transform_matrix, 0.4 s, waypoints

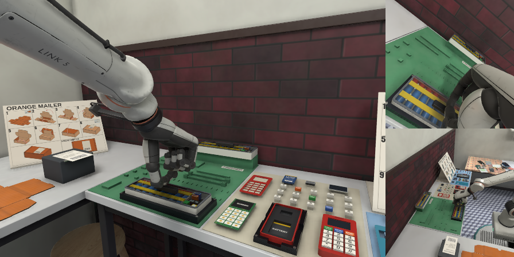R 543 96 47, 0 0 -100, 100 1 0, 0, tips 24 57 154, 27 73 156, 9 64 89, -14 61 80, -31 60 72. Base. Camera 97 -271 309, 83 53 -20, 53 -85 -3
matrix: -0.007 1.000 0.001 0.543 1.000 0.007 0.003 0.096 0.003 0.001 -1.000 0.047; gripper: 0.000; thumb: 0.024 0.057 0.154; index: 0.027 0.073 0.156; middle: 0.009 0.064 0.089; ring: -0.014 0.061 0.080; little: -0.031 0.060 0.072
base: 0.000 0.000 0.000

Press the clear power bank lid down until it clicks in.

matrix: -0.008 1.000 0.001 0.543 1.000 0.008 0.001 0.096 0.001 0.001 -1.000 0.060; thumb: 0.026 0.066 0.150; index: 0.028 0.066 0.153; middle: 0.009 0.063 0.090; ring: -0.015 0.062 0.079
